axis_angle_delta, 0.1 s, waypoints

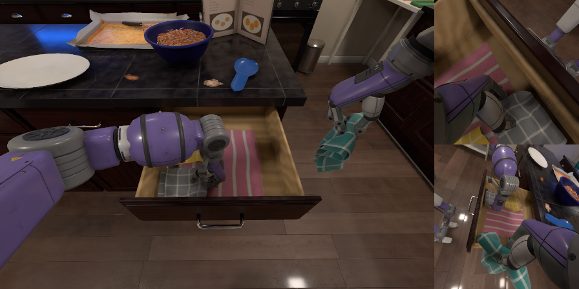R 412 -271 1042, -16 -30 -94, 44 83 -34, 0, tips 21 35 125, 21 51 126, 3 47 124, -13 47 122. L 422 55 791, 0 64 -77, 0 77 64, 31, tips 15 -24 124, 21 -70 125, 4 -69 125, -12 -69 122. Base. Head 0 52. Camera 158 0 1318, 62 0 -78, 0 -100 0

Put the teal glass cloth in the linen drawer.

right position: 0.1 0.0 0.0; rotation: 0.62 -0.27 -0.74 0.2; thumb: -0.2 3.1 -1.4; index: -0.3 -2.0 -1.0; middle: 0.2 -0.6 -0.4; ring: 0.0 -0.1 0.0
left position: -0.1 -0.6 0.1; rotation: -1.00 0.01 0.00 2.2; thumb: 0.0 0.0 0.0; index: 0.0 0.1 0.0; middle: 0.0 0.0 0.0; ring: 0.0 -0.1 0.0
base: 0.0 0.0 0.0
head: -0.5 -0.2
